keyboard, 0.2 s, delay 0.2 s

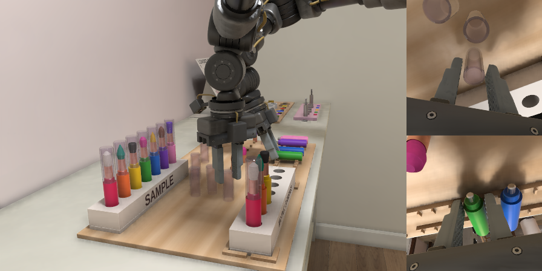R 181 281 927, 39 91 -15, 34 0 94, 27. L 41 252 691, 0 100 0, 87 0 50, 31. Base. Camera 315, -1 24 97, 100 4 0

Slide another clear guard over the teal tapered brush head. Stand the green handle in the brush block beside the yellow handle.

R> x12 L> x11
